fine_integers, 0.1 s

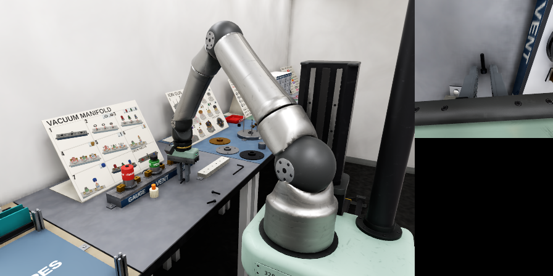R -194 -484 12, 0 0 -100, 17 -99 0, 18. Base. Camera 582 109 494, -81 -50 -31, -53 85 -1
-19446,-48426,1209,31263,2675,11,1841,0,0,0

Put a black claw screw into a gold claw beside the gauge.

-19435,-48417,1219,31251,2811,12,41,13,-1,5
